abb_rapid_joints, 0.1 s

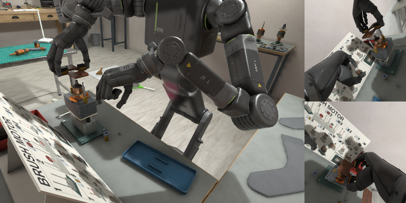R joints 81 32 -75 118 51 -97 79, 449 -75 1067, 0 0 -100, 100 -1 0, 82, tips 14 0 124, 21 96 125, 4 97 125, -13 91 121, -28 92 108. L joints 30 37 -31 128 39 -71 19, 438 104 1018, 25 -17 -95, -78 55 -30, 25, tips 15 -19 124, 15 -75 126, 6 -43 74, -10 -40 66, -21 -39 60. Torso joints 359. Base. Camera 694 490 1303, -64 -56 -52, -69 72 6
T_ROB_R: MoveAbsJ [81.3,32.4,-75.3,118.3,50.8,-96.9,78.6], vmax, fine, tool0;
T_ROB_R: g_MoveTo 81.8;
T_ROB_R: Set_thumb [13.6,-0.4,124.0];
T_ROB_R: Set_index [21.2,96.0,125.4];
T_ROB_R: Set_middle [4.5,96.8,125.1];
T_ROB_R: Set_ring [-12.6,90.6,121.4];
T_ROB_R: Set_little [-27.8,92.1,108.1];
T_ROB_L: MoveAbsJ [29.9,37.4,-31.2,128.5,39.1,-71.3,18.8], vmax, fine, tool0;
T_ROB_L: g_MoveTo 24.8;
T_ROB_L: Set_thumb [14.6,-19.1,124.5];
T_ROB_L: Set_index [15.1,-74.8,125.9];
T_ROB_L: Set_middle [6.4,-43.1,74.5];
T_ROB_L: Set_ring [-9.8,-40.4,66.0];
T_ROB_L: Set_little [-20.9,-38.7,59.9];
Set_torso [358.5];
Set_base [0.0,0.0,0.0];

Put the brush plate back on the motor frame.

T_ROB_R: MoveAbsJ [79.9,31.6,-76.3,118.3,48.9,-96.4,79.7], vmax, fine, tool0;
T_ROB_R: g_MoveTo 66.9;
T_ROB_R: Set_thumb [13.9,17.9,124.2];
T_ROB_R: Set_index [21.0,86.0,126.8];
T_ROB_R: Set_middle [4.0,88.9,125.2];
T_ROB_R: Set_ring [-12.6,90.8,121.4];
T_ROB_R: Set_little [-27.8,92.8,108.3];
T_ROB_L: MoveAbsJ [29.9,37.4,-31.2,128.5,39.1,-71.2,18.8], vmax, fine, tool0;
T_ROB_L: g_MoveTo 25.2;
T_ROB_L: Set_thumb [14.7,-19.2,124.5];
T_ROB_L: Set_index [15.1,-74.7,125.9];
T_ROB_L: Set_middle [6.3,-43.1,74.5];
T_ROB_L: Set_ring [-9.9,-40.8,65.6];
T_ROB_L: Set_little [-20.6,-38.6,59.9];
Set_base [0.1,0.1,0.0];
